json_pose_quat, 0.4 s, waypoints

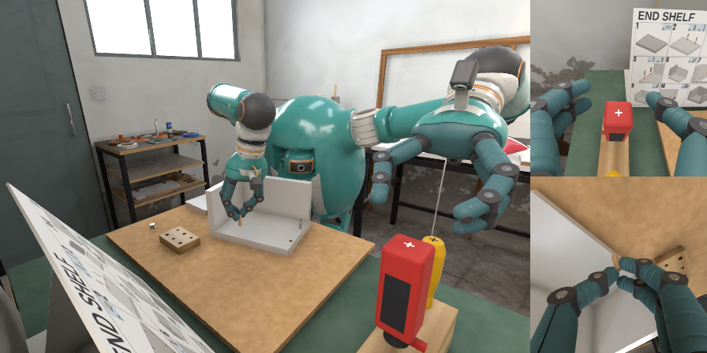R 547 65 112, -1 -26 -97, 80 -58 15, 0, tips 0 -8 145, 12 8 147, -12 5 145. L 706 424 273, 84 -20 -50, -24 -97 0, 61, tips 0 40 145, 12 -39 146, -12 -39 146. Base. Camera 1002 434 391, -80 -51 -32, -54 84 -3
{"right": {"position": [0.547, 0.065, 0.112], "rotation": [0.116, 0.888, 0.441, -0.064], "gripper": 0.000, "thumb": [0.000, -0.008, 0.145], "index": [0.012, 0.008, 0.147], "middle": [-0.012, 0.005, 0.145]}, "left": {"position": [0.706, 0.424, 0.273], "rotation": [0.059, 0.861, -0.104, 0.495], "gripper": 0.061, "thumb": [0.000, 0.040, 0.145], "index": [0.012, -0.039, 0.146], "middle": [-0.012, -0.039, 0.146]}, "base": [0.000, 0.000, 0.000]}

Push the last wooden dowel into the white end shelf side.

{"right": {"position": [0.506, 0.139, 0.103], "rotation": [0.123, 0.769, 0.627, -0.036], "thumb": [0.000, -0.004, 0.143], "index": [0.012, 0.002, 0.144]}, "left": {"gripper": 0.062}}
